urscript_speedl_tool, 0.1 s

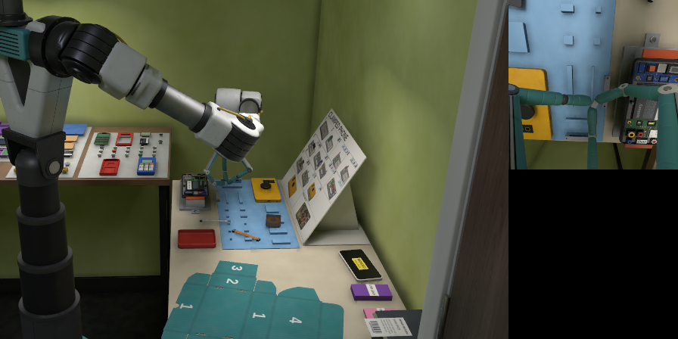R -53 848 1805, 1 100 1, -93 0 37, 11, tips 0 -10 165, 11 5 167, -12 5 167. Base. Camera 1677, 2 39 92, 100 -4 0

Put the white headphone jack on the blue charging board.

speedl(in_tool([0.114, 0.068, -0.032, -0.09, -0.02, -0.71]), a=5)
rq_move(255)
set_thumb([0.000, 0.000, 0.000])
set_index([0.000, 0.000, 0.000])
set_middle([0.000, 0.000, 0.000])
set_base([0.000, 0.000, 0.00])
